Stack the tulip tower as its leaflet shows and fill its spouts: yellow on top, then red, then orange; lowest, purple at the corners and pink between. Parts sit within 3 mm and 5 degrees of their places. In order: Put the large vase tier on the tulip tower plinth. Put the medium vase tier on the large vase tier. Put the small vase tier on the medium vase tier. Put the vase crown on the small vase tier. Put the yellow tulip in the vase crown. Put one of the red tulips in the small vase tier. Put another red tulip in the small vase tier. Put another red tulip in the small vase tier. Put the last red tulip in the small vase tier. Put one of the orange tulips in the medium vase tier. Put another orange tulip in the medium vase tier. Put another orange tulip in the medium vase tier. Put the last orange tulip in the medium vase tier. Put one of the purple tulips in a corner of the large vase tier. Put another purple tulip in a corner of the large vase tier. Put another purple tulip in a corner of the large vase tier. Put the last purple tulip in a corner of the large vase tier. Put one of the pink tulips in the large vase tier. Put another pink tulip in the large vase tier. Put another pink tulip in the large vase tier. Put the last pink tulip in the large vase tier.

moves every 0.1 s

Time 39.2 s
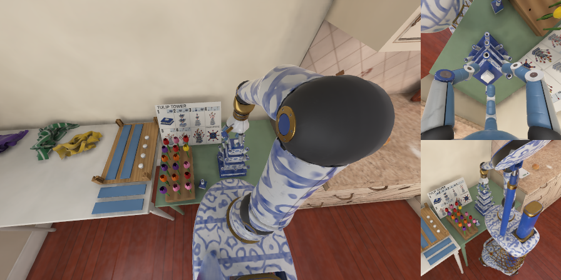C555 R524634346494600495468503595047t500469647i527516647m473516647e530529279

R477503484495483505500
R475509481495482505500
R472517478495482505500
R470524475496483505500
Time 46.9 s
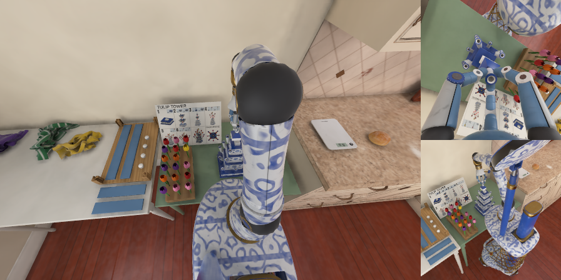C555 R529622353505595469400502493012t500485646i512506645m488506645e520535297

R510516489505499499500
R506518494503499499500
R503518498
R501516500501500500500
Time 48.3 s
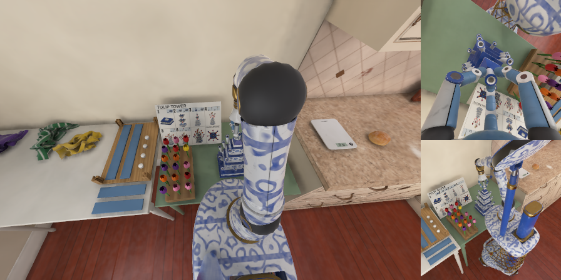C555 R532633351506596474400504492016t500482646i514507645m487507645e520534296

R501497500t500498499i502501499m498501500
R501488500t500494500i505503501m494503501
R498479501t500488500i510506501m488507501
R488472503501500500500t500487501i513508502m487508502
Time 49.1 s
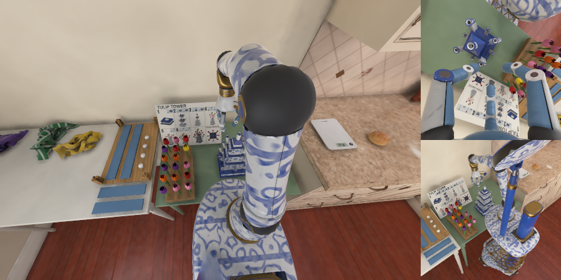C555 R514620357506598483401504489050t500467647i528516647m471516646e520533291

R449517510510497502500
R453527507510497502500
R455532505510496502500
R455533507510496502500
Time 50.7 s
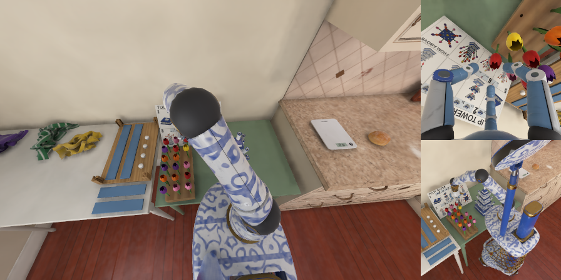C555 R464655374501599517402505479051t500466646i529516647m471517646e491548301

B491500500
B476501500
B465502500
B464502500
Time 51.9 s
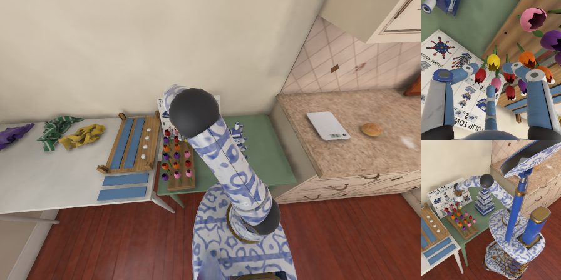C555 R464658374501599517402505479050t500467646i528516647m471517646e491548302

R499526500t500502500i498499500m502499500
R499526501t500502500i497498500m502499500
R500523503t500506499i492495498m508496498
R500518503t500501500i498499500m502499500
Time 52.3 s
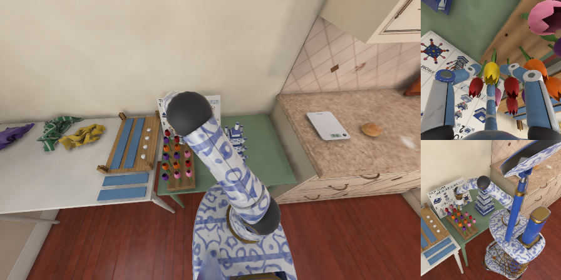C555 R463669374501599517402505479037t500472646i522512645m477514645e488553306

R500509501i503501501m499500501
Rt500498501
R500500500
Ri501501500
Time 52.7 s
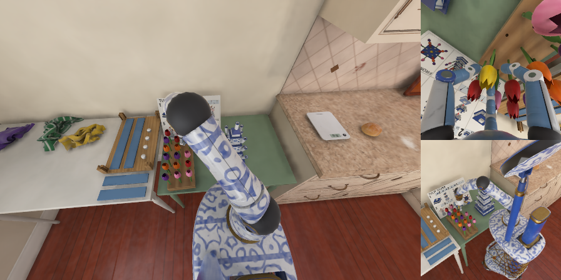C555 R463670375501599517402505479043t500470647i526514647m474514647e487555308

Rt500503500i497499500m503499500
R500499500t500508500i492496500m508496500
R500498500t500512500i489494500m511494500
R500498500t500512500i489494500m511494500
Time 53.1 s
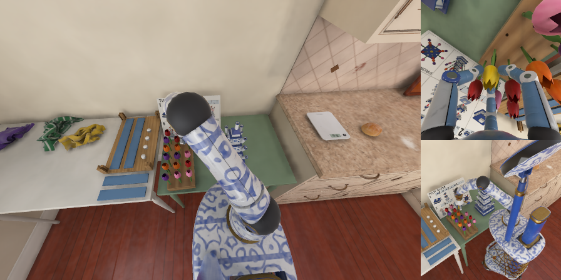C555 R463670375501598517402505479030t500477648i519511648m480512648e487555307

Rt500501499i498499498m503498498
R501499500t500504496i494496495m507495494
R501497500t500506495i491494493m510493493
R500490500i491495495m509494495
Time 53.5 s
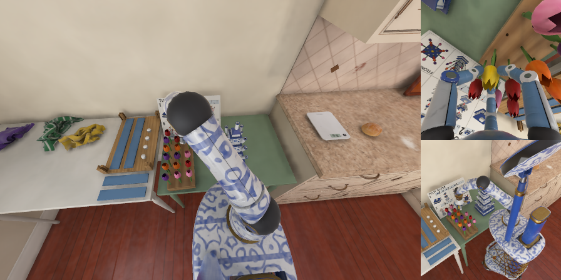C555 R463669375501599517402505479029t500477646i519510646m481512646e487554307

R500483500t500507497m508494496
R500474500i492497497
R500469500
R500473500t500508497i491496496m509494496
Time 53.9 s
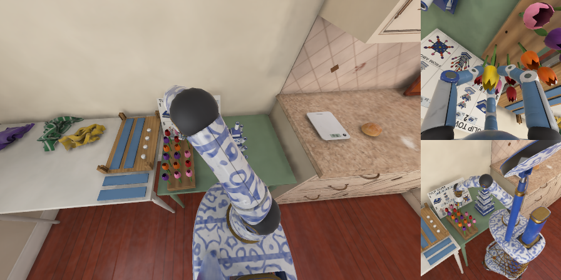C555 R463658375501598517402504479029t500477646i519511646m481511646e491550304

R500481500
R500490500
Rm509493495e498500497
hold
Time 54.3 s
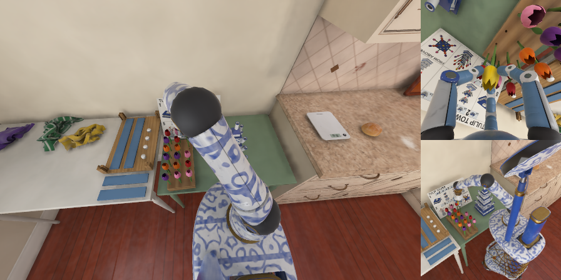C555 R463654375501599517402505479028t500477646i519511646m481511646e492548302

hold
R508491498
R517481495500501500500
R527471491500502500500
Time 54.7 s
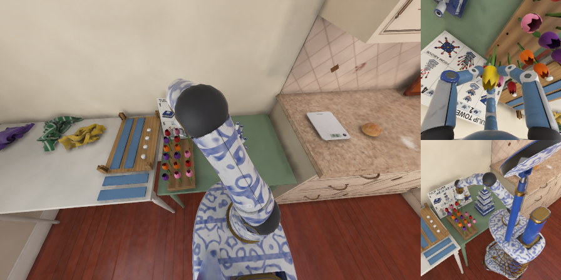C555 R468649373501598517402504480028t500477646i519511646m481511646e495545300

R533465490500502500500
R536462489500502500500
R537461489499503499500
R537461489499503499500
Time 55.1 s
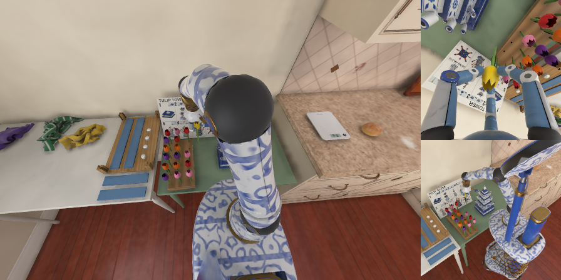C555 R483632368501598518402504483028t500477646i519511646m481511646e508535291

R536461490499503499500
R536461491499503499500
R535460493500504499500
R534458495500505500500
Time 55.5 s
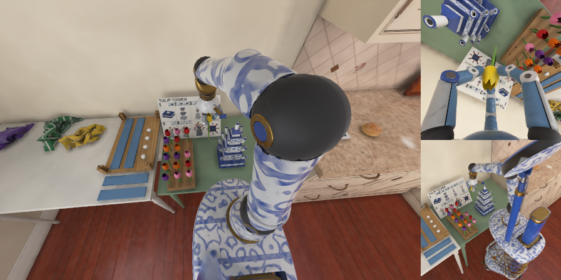C555 R498615364502598518401504488028t500477646i519511646m481511646e523530281

R533457497499506500500
R531456500499506499500
R529455503499507499500
R529454505499508499500i492495497m508493496
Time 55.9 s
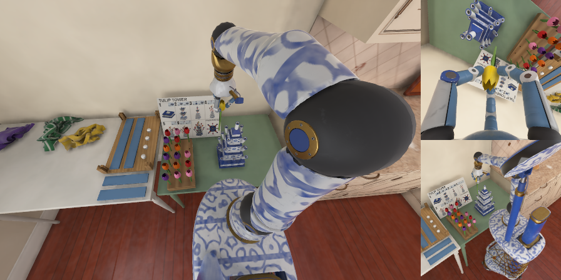C555 R512596365503599517400503498028t500477646i518511646m481511646e531528276

R529455506499509499500
R530457506499510500500
R533460505499511500500
R533470503499510499500
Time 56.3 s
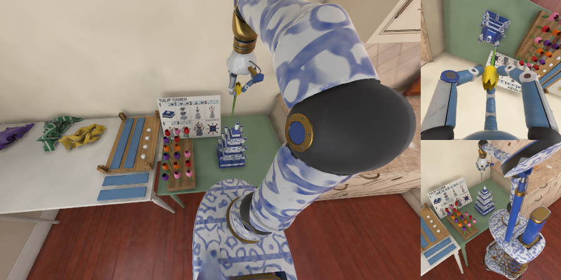C555 R525578366505599515401503512028t500477646i518510646m481511646e532529277

R529482501500509499500
R520495500500506500500
R510504499500503500500
R503508500
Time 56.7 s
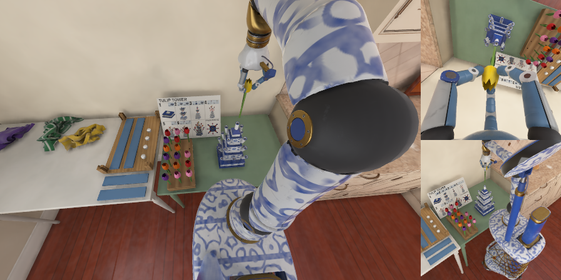C555 R532577366506599515402503520028t500477646i518510646m481511646e533529277

R501508500
R500508500
R500507500
R500505500
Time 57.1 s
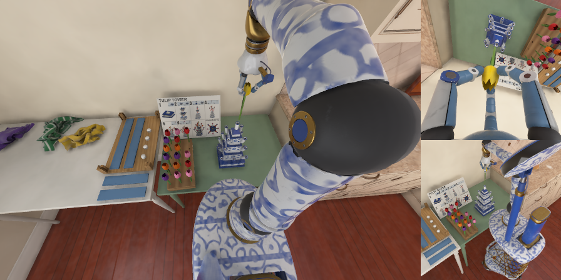C555 R532580366506599515402504520028t500477646i518510646m481511646e533528276

hold
hold
hold
R498503500498500500500
R496506500496500499500
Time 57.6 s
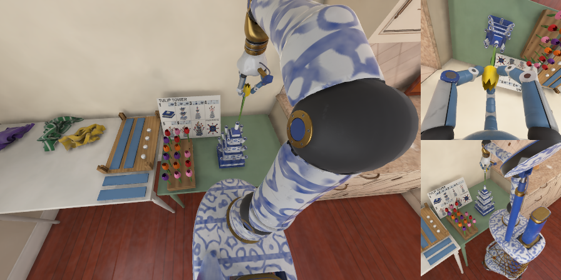C555 R532581366507599513402504520028t500477646i518510646m481511646e533529277

R497508502
R499508503
R500508502
R500509502
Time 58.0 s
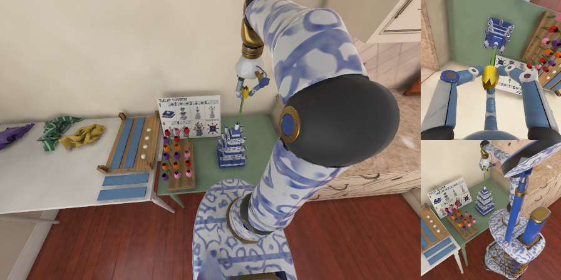C555 R531585367507599511402505519028t500477646i518510646m481511646e531529279

R499512501
R500515499t500509497i493496497m508492497
R500518499
R500519499
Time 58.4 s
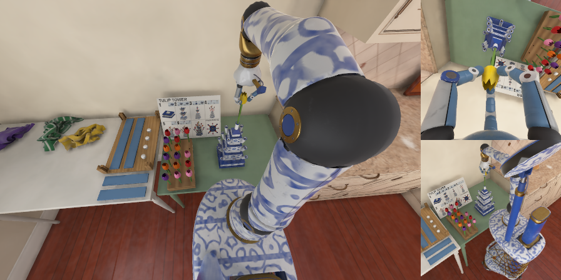C555 R531592367507599511402505520028t500477646i518510646m480511646e531529279

R500517500
R500512500
R500506500
hold
